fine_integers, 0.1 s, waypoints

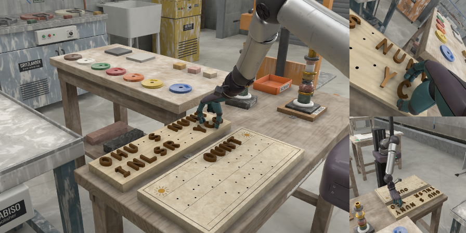R 683 -158 46, 0 0 -100, 100 8 0, 50, tips 15 14 125, 24 79 125, 7 79 125, -10 40 66, -22 39 59. Base. Camera -52 713 601, 66 -62 -43, -68 -73 1
68313,-15839,4586,-21262,-23118,-53,4977,1537,1415,12453,2409,7853,12534,650,7932,12543,-980,4004,6576,-2150,3870,5946,0,0,0

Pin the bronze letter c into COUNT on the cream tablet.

68369,-15898,4274,-21157,-23276,-8,3870,1537,1850,12452,2409,7185,12534,650,7268,12539,-987,3998,6539,-2126,3863,5947,-42,34,1
